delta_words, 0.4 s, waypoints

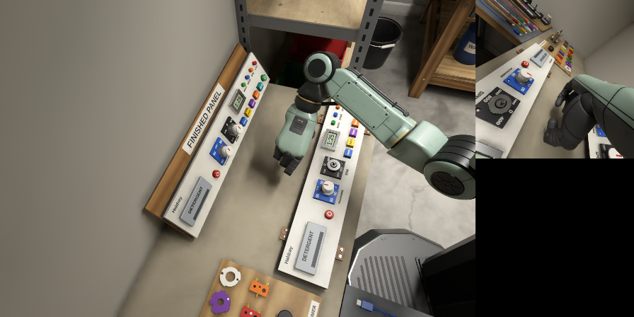R 79 729 421, -10 99 5, -47 0 -88, 17, tips 22 31 129, 23 82 131, 8 52 89, -13 48 80. Camera 1646, -9 85 51, 99 10 0

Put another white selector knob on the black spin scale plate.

R left 26 down 26 away 29 tipnear 3 ccw 2 tipright 6 close 1t500500500i500500500m500500500r500500499
